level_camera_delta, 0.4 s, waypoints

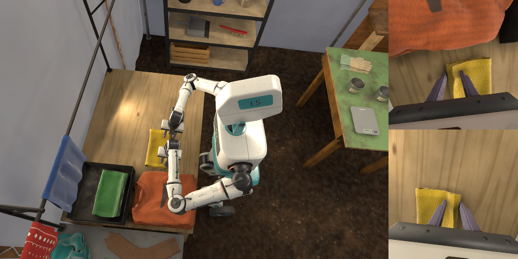R -77 1486 706, -18 98 2, 98 18 -8, 42. L -86 1486 536, -18 98 1, -98 -18 9, 42. Base. Camera 2304, 5 89 45, 100 -6 0

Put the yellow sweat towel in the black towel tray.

R493501501500500507494 L493502501501500507492 B500500500
